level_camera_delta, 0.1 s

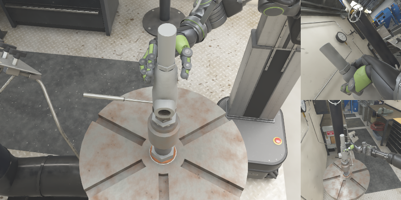R 22 479 395, -1 11 -99, -100 0 1, 56, tips 16 12 113, 25 82 114, 7 87 114, -11 87 111, -29 91 94. Camera 868, -2 83 56, 100 2 0

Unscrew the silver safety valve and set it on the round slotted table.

R500500500500500500492t500505500i501500500m500495500r500495500l500498501
